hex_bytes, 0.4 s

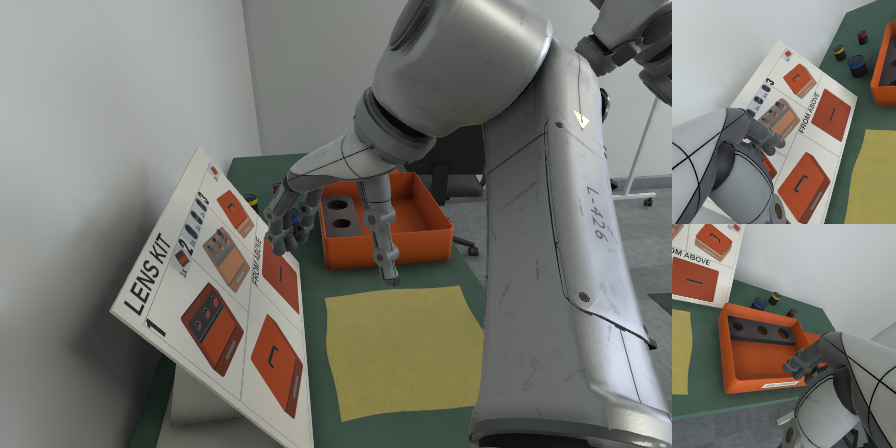R 322 238 675, 0 100 0, -83 0 56, 104, tips 9 -10 133, 25 112 135, 7 113 135, -11 113 131. L -2 234 357, 0 100 0, 83 0 -56, 104, tips 9 10 133, 25 -112 135, 6 -113 135, -11 -113 131. Base. Camera 1300, -2 49 87, 100 3 0

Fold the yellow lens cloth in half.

7F580280380080080000080080080080080080080080080080080080080B7FE7FE800800800000800800800800800800800800800800800800A0D211A0A
